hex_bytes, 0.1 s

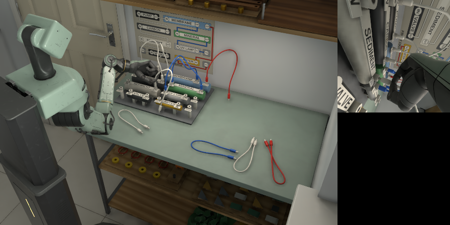R -109 1121 1578, 77 43 -48, 52 2 85, 0, tips 24 46 129, 25 61 130, 8 54 76, -14 52 67. Base. Camera 1249, -3 65 76, 100 4 0

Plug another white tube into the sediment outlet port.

8237FF814800800800FFF800800800800800800800800800800800800800800800
